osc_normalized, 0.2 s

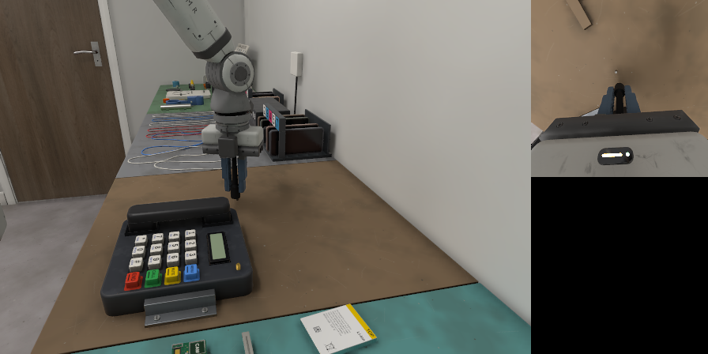R 581 82 49, 1 0 -100, 81 -59 0, 18. Base. Camera 370 -506 339, 39 83 -40, 90 -43 0

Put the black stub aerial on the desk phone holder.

[0.009, -0.196, 0.152, -0.014, -0.001, 0.373, 0.84, 0.000, 0.000, 0.000]
